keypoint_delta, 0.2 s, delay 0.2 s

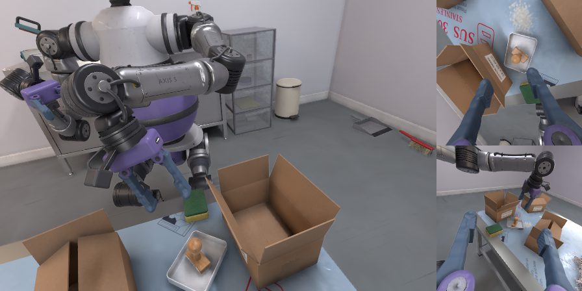R -402 174 541, 88 18 -44, -46 8 -88, 100. L -119 283 295, 33 94 -7, -94 33 -6, 58. Camera 498, -4 53 85, 100 8 0

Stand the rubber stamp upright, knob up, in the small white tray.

done
